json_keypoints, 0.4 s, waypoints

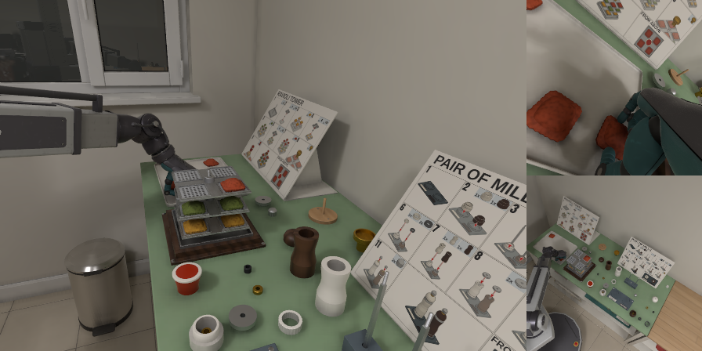R 453 459 6, -11 -5 -99, 98 17 -11, 18, tips 17 21 106, 17 75 104, 7 33 77, -8 29 70, -16 30 60. Base. Camera 633 -399 452, 6 92 -40, 100 -4 4
{"arm": {"points": [466.2, 464.2, 125.3, 434.6, 455.5, 8.3, 472.1, 462.0, 4.0], "thumb": [16.6, 20.5, 106.2], "index": [16.7, 75.0, 104.3], "middle": [6.6, 32.6, 76.8], "ring": [-8.0, 29.1, 69.6], "little": [-16.4, 29.9, 60.0]}, "base": [0.0, 0.0, 0.000]}

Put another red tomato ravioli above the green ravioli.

{"arm": {"points": [468.2, 455.9, 177.7, 444.0, 451.0, 59.8, 466.3, 452.0, 57.3], "thumb": [17.2, 31.8, 102.6], "index": [18.3, 65.6, 101.7], "middle": [6.6, 31.6, 71.4], "ring": [-7.9, 28.1, 64.6], "little": [-16.4, 30.4, 58.3]}, "base": [0.1, 0.0, 0.000]}
